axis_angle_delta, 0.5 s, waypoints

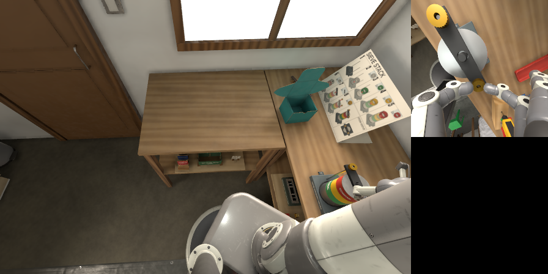R 379 -262 205, 1 -9 -100, 7 -99 9, 19, tips 0 -24 158, 30 110 169, 0 18 161, -30 112 168. Base. Camera -3 190 875, 41 24 -88, 51 -86 0

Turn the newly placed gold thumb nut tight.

position: -0.2 0.0 -0.1; rotation: 0.04 0.02 -1.00 10.7; gripper: 0.4; thumb: 0.0 1.5 -0.7; index: 0.0 -0.9 0.5; middle: 0.0 -2.5 -1.7; ring: 0.0 -0.3 0.2
base: 0.0 0.0 0.0
